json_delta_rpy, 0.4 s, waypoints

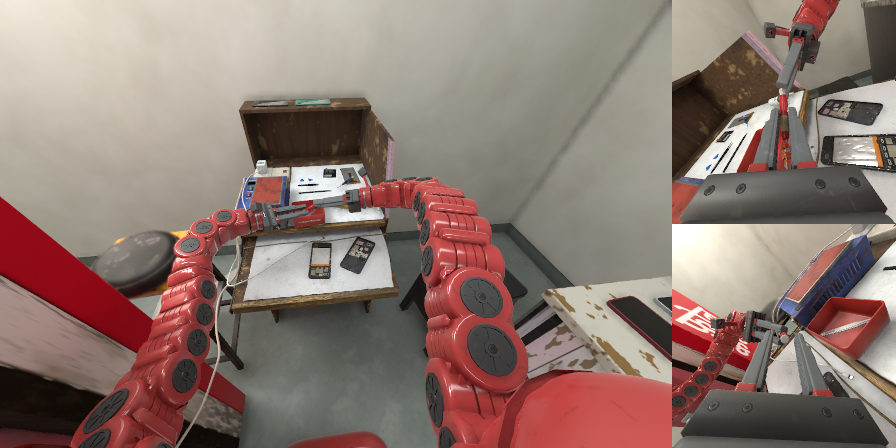R 755 -19 187, 21 95 -24, 58 -32 -75, 31. L 749 33 170, 35 -93 -13, -87 -27 -41, 12. Camera 168 -9 635, 73 -8 -68, -11 -99 0

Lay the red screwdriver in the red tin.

{"right": {"position": {"x": -0.4, "y": 6.1, "z": -2.3}, "rotation": {"roll": -0.1, "pitch": 0.0, "yaw": 0.0}}, "left": {"position": {"x": 0.0, "y": -0.3, "z": 0.1}, "rotation": {"roll": 0.1, "pitch": -0.1, "yaw": 0.1}, "grip": 0.12}}
